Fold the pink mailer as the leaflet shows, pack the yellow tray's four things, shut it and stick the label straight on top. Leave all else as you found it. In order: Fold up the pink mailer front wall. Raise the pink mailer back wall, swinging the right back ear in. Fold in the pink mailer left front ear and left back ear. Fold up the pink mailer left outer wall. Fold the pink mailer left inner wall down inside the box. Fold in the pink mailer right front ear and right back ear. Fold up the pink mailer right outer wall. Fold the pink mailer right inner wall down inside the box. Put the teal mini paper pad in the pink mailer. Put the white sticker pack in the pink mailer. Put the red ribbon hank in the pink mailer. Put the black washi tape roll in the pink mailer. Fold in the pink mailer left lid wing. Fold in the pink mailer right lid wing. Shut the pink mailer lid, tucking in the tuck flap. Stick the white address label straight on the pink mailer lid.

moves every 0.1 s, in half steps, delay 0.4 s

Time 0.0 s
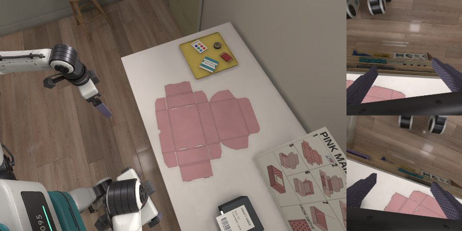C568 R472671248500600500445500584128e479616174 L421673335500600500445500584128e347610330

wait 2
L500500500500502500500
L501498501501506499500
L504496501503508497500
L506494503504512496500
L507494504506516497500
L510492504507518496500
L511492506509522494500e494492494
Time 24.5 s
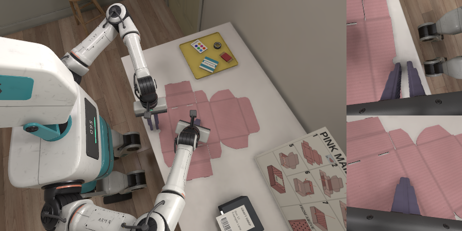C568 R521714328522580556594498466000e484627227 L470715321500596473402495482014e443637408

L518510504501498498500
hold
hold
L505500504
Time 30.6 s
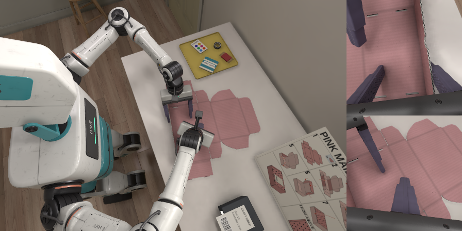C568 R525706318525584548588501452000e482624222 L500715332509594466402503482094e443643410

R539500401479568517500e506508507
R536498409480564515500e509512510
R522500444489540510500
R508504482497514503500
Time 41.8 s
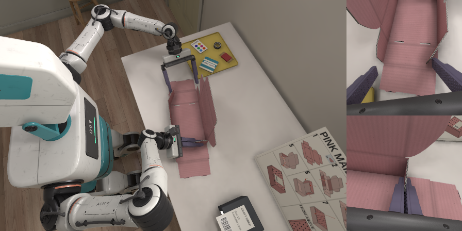C568 R524713301581559509510500401003e483623242 L507710371520579442406499466128e419653427

L496502494497498501490
L503504499499500502490
L504504500499500502490
L504504500499500502490
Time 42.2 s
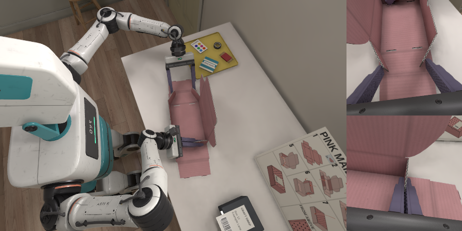C568 R524713301581559509511500401003e483623242 L504709366511577437401500483080e423654425

L504502500500500500490
L504502502500500500490
L504504502500500500495
hold
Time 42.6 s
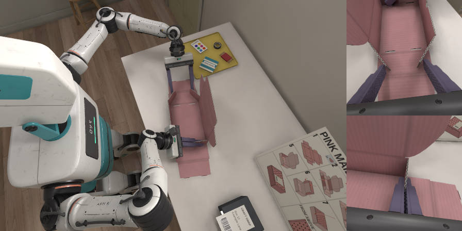C568 R524713301581559509511500401003e483623242 L504709366511576436401500483088e424654425

hold
hold
L503504499499500502490
L504502491497500501490
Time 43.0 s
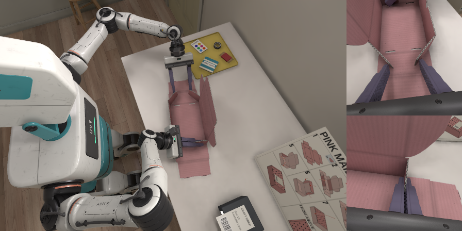C568 R524713301581559509511500401003e483623242 L504709366511576436401500483065e424654425

L505500483494500499490
L505500478494500499490
L506502476494500499489
L508502462492500499500
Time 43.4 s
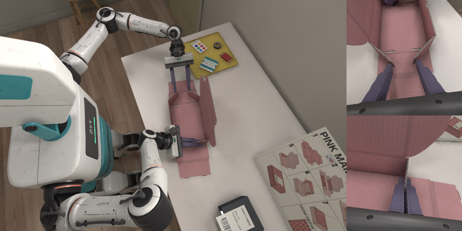C568 R524713301581559509511500401003e483623242 L504709366511576436401500483055e424654425

L509502449489498500500
L509502445487498499500e511504496
L509502445487498499500
L510502443490498498500
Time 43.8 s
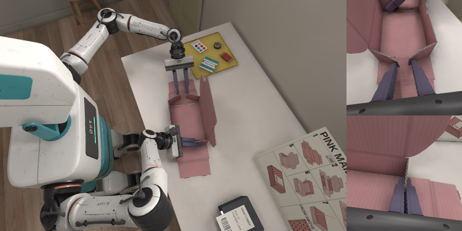C568 R524713301581559509511500401003e483623242 L504709359512572432401500483034e425656425

L510502448490498498540
L507502468494500499540
L505504489497500501540
L504504500500500500540
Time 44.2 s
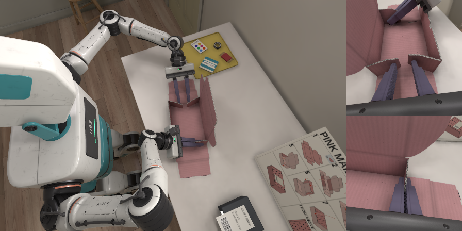C568 R524713301581559509511500401003e484623242 L506708347514566426402500481034e427657423

L503504503500500500532
hold
hold
hold
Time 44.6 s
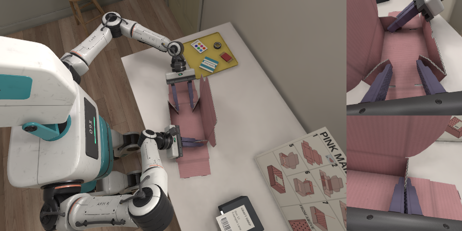C568 R524713301581559509511500401003e483623242 L506708342514564425402500481074e428658423

L503502503499500502490
L502492516500500500490
L500482535500500500490
L495474566
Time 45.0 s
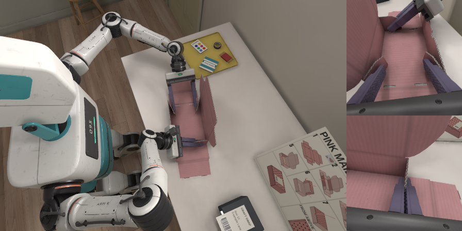C568 R524713301581559509511500401003e483623242 L506708342514564424402500481089e428658423

L494474589501498503500
L494480589502486505460
L494490578507472509460
L498500565511452514460e436474522
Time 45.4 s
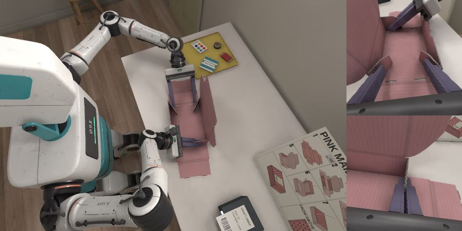C568 R524713301581559509511500401003e484623242 L506705348514564424402500481081e427657424

Re502508501 L499508552514436517500
L500510546516430518500
L499512548518430519460
L497512547518430519460
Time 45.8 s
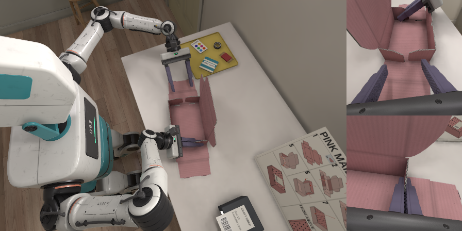C568 R524713301581559509511500401003e483624242 L504701368526569432409496460079e413654430

L496512549515430520500
L496512549515428520500
L494512548516428518500
L493510547516428518500
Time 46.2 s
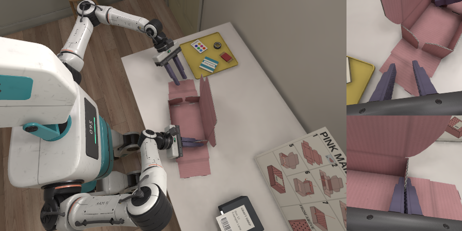C568 R524713301581559509511500401003e483623242 L502703378545581462442494418035e403649432

L493510545516432518500
L497506527510458511500e537476486
hold
L502504501499498502500
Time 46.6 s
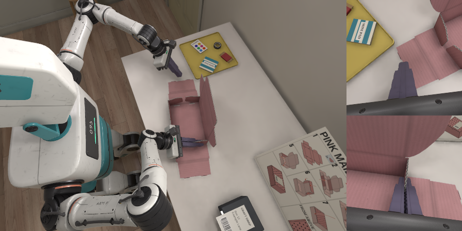C568 R524713302581559509511500401003e483623242 L500705389545589497493500400000e407645430

hold
L504506500
L505522498
L506542496
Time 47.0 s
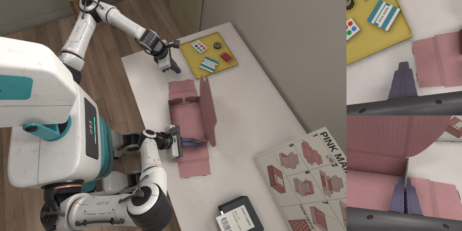C568 R524713302581559509511500401003e483623242 L499705392540591509512505401000e411642429

L509550495
L508546497
L505532498
L503516497
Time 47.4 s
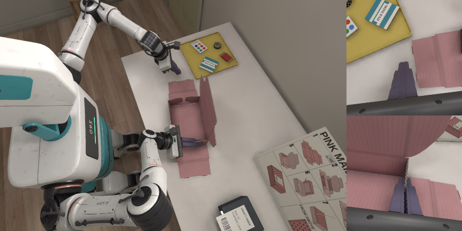C568 R524713302581559509511500401003e483623242 L500708392540591509512505401000e412643429

L504510491
L505510485499502502500
L505510478
L505510478
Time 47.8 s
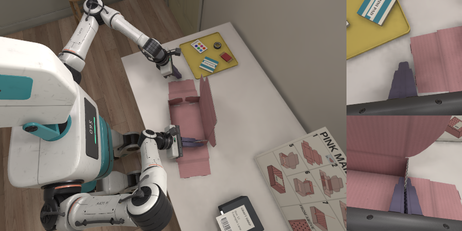C568 R524713302581559509511500401003e483623242 L500715391540591510512505401000e414645429

L505510478
L505510478
L505508483
L505502485
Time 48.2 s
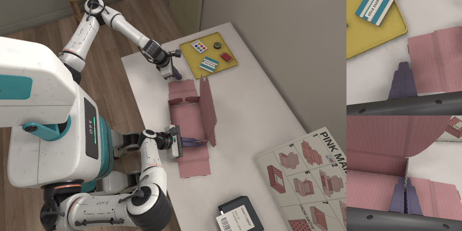C568 R524713302581559509511500401003e483623242 L501715389540591510512506401000e416645428

L505488485489502500500
L505470483479502497500
L507458475469502497500
L508460466462502497500e467502512
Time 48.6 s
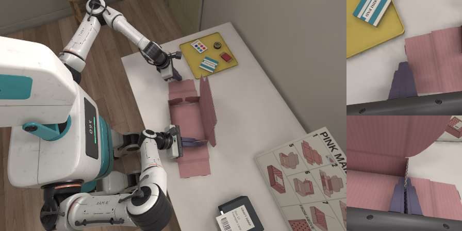C568 R524713302581559509511500401003e483623242 L501715388539591511512507401000e417645427

L509472458463502495500e472504510
L511486450465500496500e482510507
L511504439467500496500e495510502
L511512444469500497530e497514503
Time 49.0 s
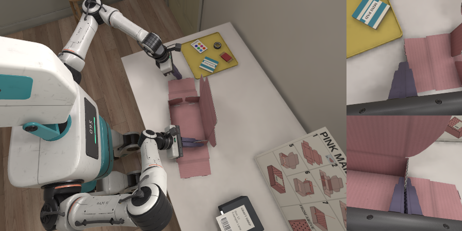C568 R524713301581559509511500401003e483623242 L501707385541591494512488401000e411645429

L506500461473502497500
L505484478476502496540
L506478476479500498538
L506480470483500499500
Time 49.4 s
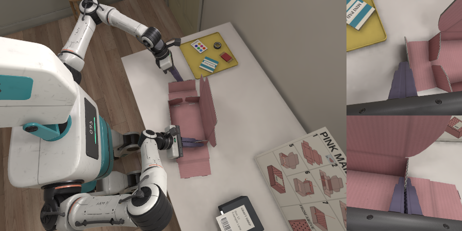C568 R524713301581559509511500401003e483623242 L503706374543586473511465407000e409647430

L506488476
hold
hold
hold
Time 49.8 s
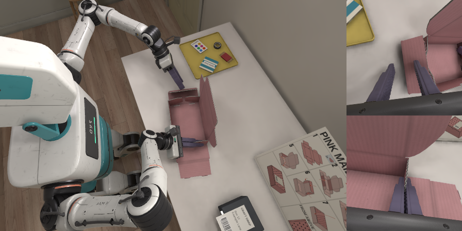C568 R524713301580559509511501401003e483623242 L503702369545580460510451413045e407649431

L500500520500500500460
L498500539500500500460
L497514547498500499460
L499534543500500500467
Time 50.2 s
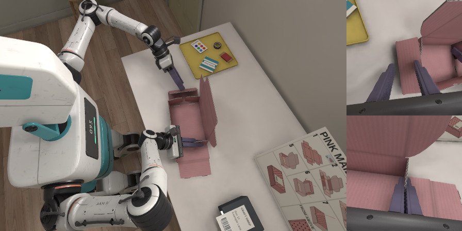C568 R524713301580559509511500401003e483623242 L503701368545579459510450414045e407648431

L503548519
L504552491
L507532475
L506504470
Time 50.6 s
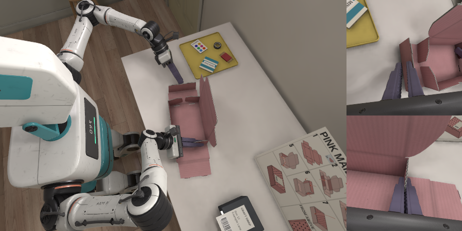C568 R524713301580559509511500401003e483623242 L502703377546579459510450414001e402651432

L508480466
L507468464498502499530
L505472478
L504480491498500499540
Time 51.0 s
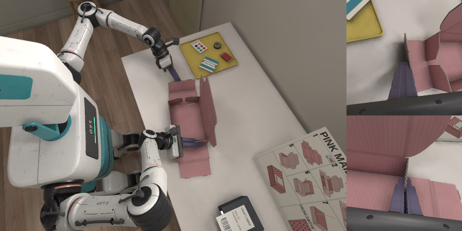C568 R524713301580559509511500401003e483623242 L502710375545580460510451414000e403652432

L505482489497500501540e503490499
L506484485497500501540e505486498
L506490487498502499525
hold
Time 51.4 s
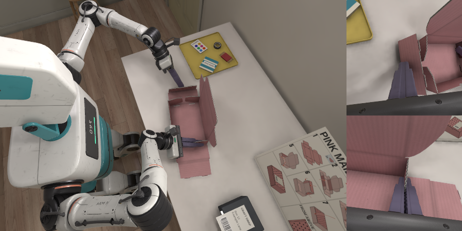C568 R524713301580559509511500401003e483623242 L503704370546579460510451414000e406650431

L503500497500500500500
hold
hold
hold
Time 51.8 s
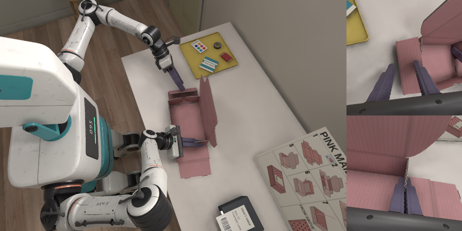C568 R524713301580559509511500401003e483623242 L503701368545579459509450414045e407648431

L501500522499500502460
L499500543499500502460
L499518552500500500460
L499538548
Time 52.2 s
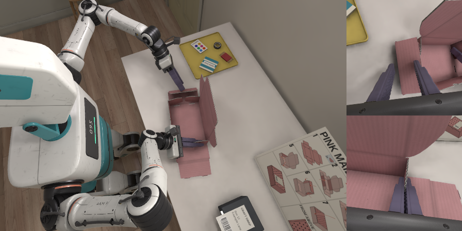C568 R524713301580559509511500401003e483623242 L503701367546579459510450414045e407648431

L500554526500500500471
L503558499
L505544483
L507524475
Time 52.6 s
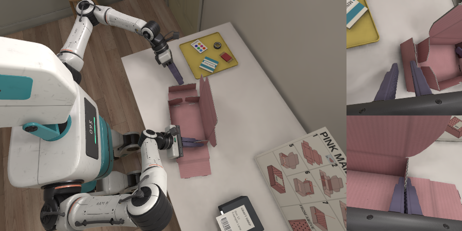C568 R524713301580559509511500401003e483623242 L502703376545579459509450414018e403650432

L505516469
L504518465
L505516459498502504500
L507514459495502502500
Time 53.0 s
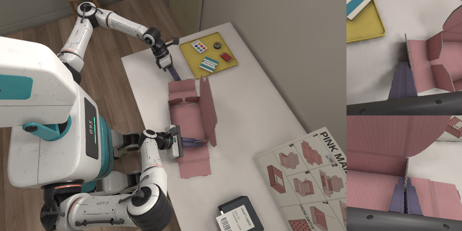C568 R524713301580559509511500401003e483623242 L502711376546579459509450414000e402653432

L508496477492500499500
L508486482492500499500
L506492485494500499500
hold
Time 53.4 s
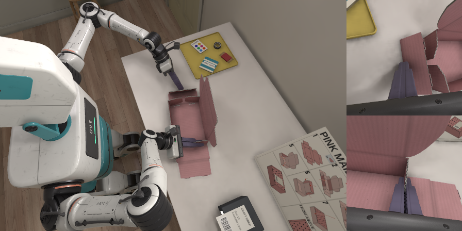C568 R524713301580559509511500401003e483623242 L503713370545579458510449415000e406652431

L504502495
hold
L503502499502500501500
L500506520520502504500
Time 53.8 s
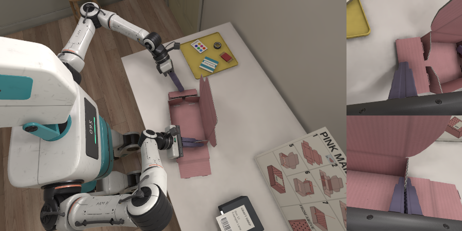C568 R524713301580559509511500401003e483623242 L503710368546577455510446416000e406653431

L498510540539502506500e521470492
L497518536550500506500e536466487
L501524522554498506500e554468480
L506522507550500506500
L504518500541500505500
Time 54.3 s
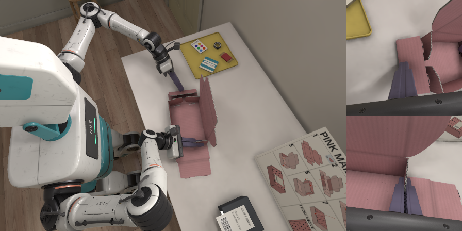C568 R524713301580559509511500401003e483623242 L503711371544582463510455411000e408649431

L504510495527500503500
L502508495513500501500
L503508488
L504506480
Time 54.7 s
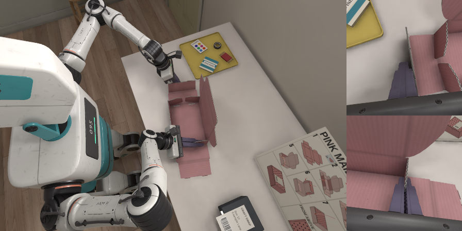C568 R524713301580559509511500401003e483623242 L503715374541591496511491401000e421643425

L504506476
L505504478
L505494478491502500500
L505482478483502499500
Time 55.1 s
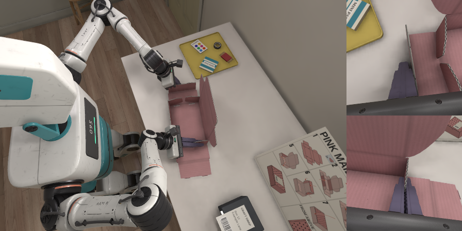C568 R524713301580559509511500401003e483623242 L503715374541591505511501401000e424642423

L506476476472502499500
L505476474466504498500
L507478470465504496500
L506476466467502496500
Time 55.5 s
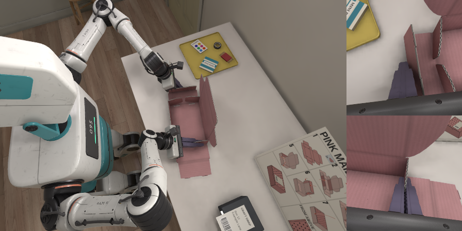C568 R524713301580559509511500401003e483623242 L503714372540591505512500401000e426642423

L506484472477502497500
hold
hold
L502504494497502501500
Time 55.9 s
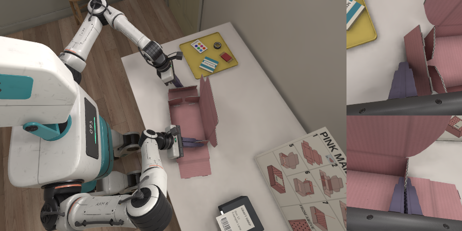C568 R524713301580560509511500401003e483622241 L503709369542590487512480403000e418644427

L502502494495502502500
L505494485485502500500
L505486478475502498530
L502486496473500497500
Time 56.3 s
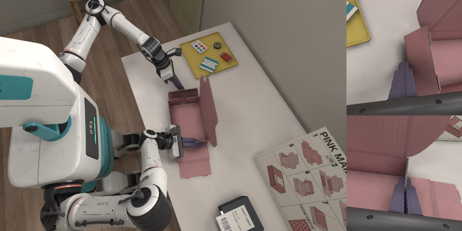C568 R524713301580559509511500401003e483623242 L504706366544587479511472405000e416645427

L501486518477500499540
L502484520483500499540
L503482512490500498536
L503488503494500498500
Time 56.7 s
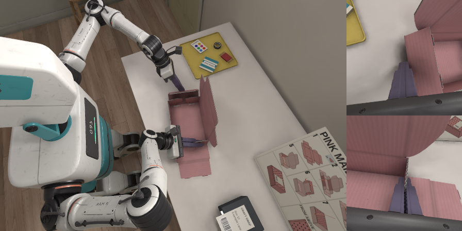C568 R524713301580559509511500401003e483623241 L504704363544585470510462408000e414646428

L504500502
hold
L502504501499500502500
hold
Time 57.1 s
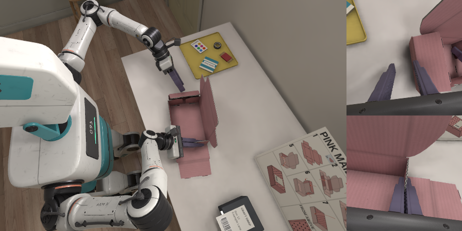C568 R524713301580559509511501401003e483623241 L503701367545580460510451413046e408649431

hold
hold
hold
L503506499
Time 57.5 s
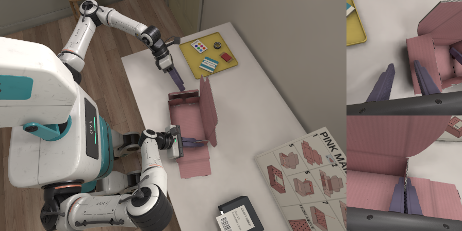C568 R524713301580559508511500401003e483623242 L503700367546579459510450414046e407649431

L503508499
hold
hold
hold
L504496482e511488496
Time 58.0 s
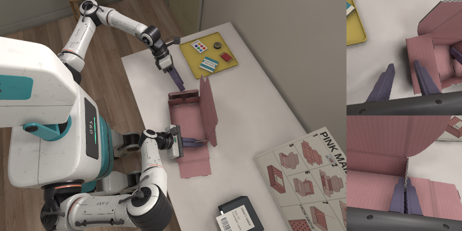C568 R524713301580559508511500401003e483623242 L503700367546579459510450414046e407649431

L505492463
L508494451
L509502449502500501496
L509506449510502502500
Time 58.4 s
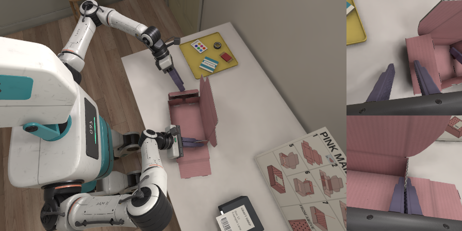C568 R524713301580559508511500401003e483623242 L503701366546579459510450414046e408649431

L509510454520502504488
L506514470529500504500
L504518491535500504496
L504516502537500505500e553458460
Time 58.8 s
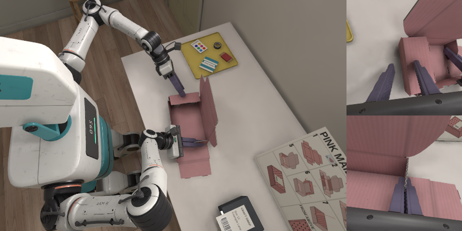C568 R524713301580559508511500401003e483623242 L504699356545580460510451413043e416645428

L504516502537500505495
L504518502538500503500
L503522503535500504500
L502526505522500505500
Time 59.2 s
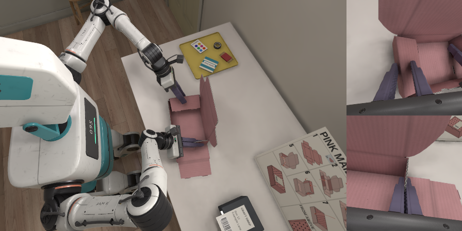C568 R524713301580559508511500401003e483623242 L505701350543587476510469405030e426640422

L501526507507500503514
L501520513
L500512520504506502528
L503504523518534504500
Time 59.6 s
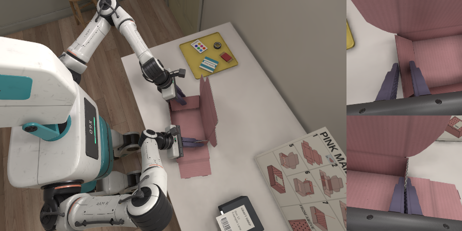C568 R524713301580559508511500401003e483623242 L505704350541591501511497401025e437632412

L506494516535564504517e498486495
L507490514544576504500e500478489
L510492507545578507511e506482487
L510492507544576508500e509484484
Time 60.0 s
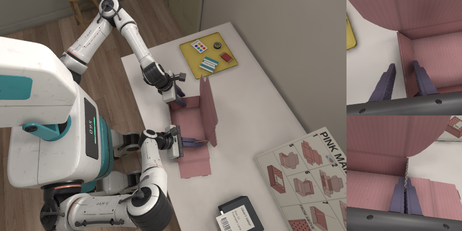C568 R524713301580559509511500401003e483623242 L505706352540591505509501400051e438633412

L510494502544574508500e510484482
L510496507542568508500e508484482
L507502509537560510500
L503512512527538508500
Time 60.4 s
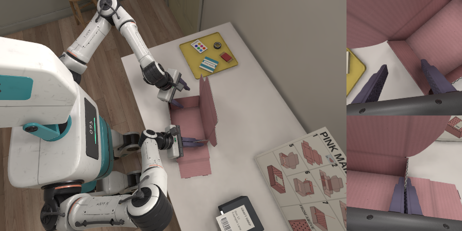C568 R524713302580559510512500401003e483623242 L507704354542590510452531418080e439629409

L499522517517518505500
L497530516513510506500
L497536512510508507500
L497544512508508508500
